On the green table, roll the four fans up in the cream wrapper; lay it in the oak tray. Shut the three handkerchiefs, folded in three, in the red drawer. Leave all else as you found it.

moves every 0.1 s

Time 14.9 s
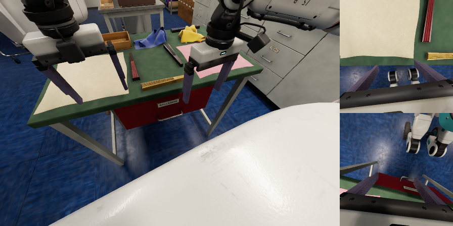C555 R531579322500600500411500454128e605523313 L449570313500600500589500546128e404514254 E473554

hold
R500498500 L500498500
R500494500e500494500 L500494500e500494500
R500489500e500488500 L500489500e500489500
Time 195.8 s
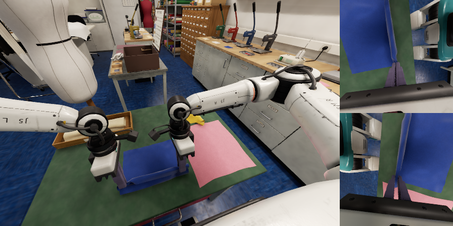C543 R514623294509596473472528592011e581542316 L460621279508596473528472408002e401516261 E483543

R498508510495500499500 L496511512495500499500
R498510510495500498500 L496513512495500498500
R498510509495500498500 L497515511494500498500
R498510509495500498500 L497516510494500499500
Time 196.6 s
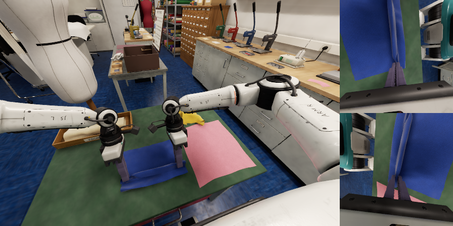C543 R512630300513591461473541587011e576548317 L458631286512591460527458413002e404530268 E483543

hold
hold
R500500501500500500506 L500500500500500500510
R500499501 L500500500500500500505
R500499500500500500510 L499499500500500501509
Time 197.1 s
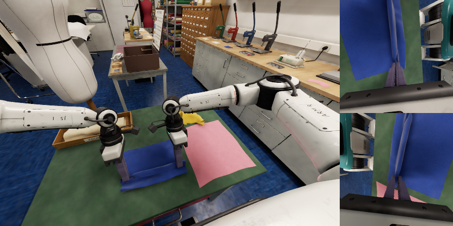C543 R512630300512591461473541587011e576548317 L458631286512591461527459413002e404529268 E483543

R500499501500500500508
R500499501500500500504 L500499501500500500504
R499499501
R499499502500500500506 L500499502500500500506
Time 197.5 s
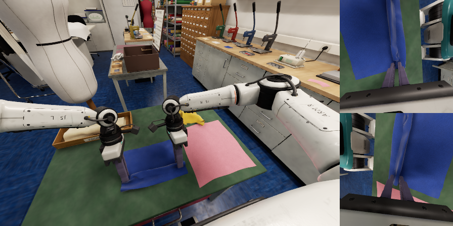C543 R512630300512591461473541587021e576548317 L458630287512591461527459413012e404529268 E483543

R498499506501500500500 L499499505501500500500
R497499510503500501500 L499499509503500501503
R495499515505500502500 L497498514505500501500
R494499519506500502503 L496498517506500502503
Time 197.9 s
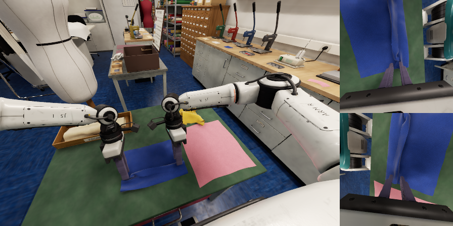C543 R511629305511593465473537589027e575547317 L457630290511593464528463411021e404528268 E483543

R494498520506500502500e497492501 L497498517506500502500
R495497518507500502505 L497497516507500502508
R495495518509500502500 L498494517509500502500
R495493518510500503506 L498492517510500503507
